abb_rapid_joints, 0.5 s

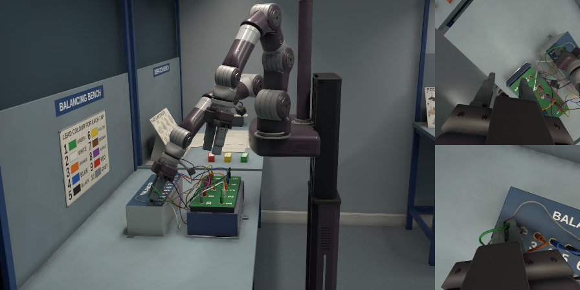R joints -56 76 8 39 -24 32 43, 470 332 139, 43 24 -87, 50 -87 0, 11. L joints 58 -12 32 117 12 30 -33, 246 445 339, 21 14 -97, 58 -82 1, 50. Torso joints 862. Base. Camera 72 1825 696, 11 -96 -24, -99 -11 -2
T_ROB_R: MoveAbsJ [-55.8,76.5,8.0,38.6,-23.8,32.2,43.3], vmax, fine, tool0;
T_ROB_R: g_MoveTo 10.7;
T_ROB_L: MoveAbsJ [58.2,-12.3,31.6,117.4,12.5,30.4,-32.9], vmax, fine, tool0;
T_ROB_L: g_MoveTo 50.2;
Set_torso [861.8];
Set_base [0.0,0.0,0.0];

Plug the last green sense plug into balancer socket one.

T_ROB_R: MoveAbsJ [-55.8,79.9,7.0,36.2,-23.4,32.4,42.9], vmax, fine, tool0;
T_ROB_R: g_MoveTo 0.2;
T_ROB_L: MoveAbsJ [58.3,-11.9,31.5,117.0,12.5,30.6,-33.0], vmax, fine, tool0;
Set_base [0.1,0.1,0.0];
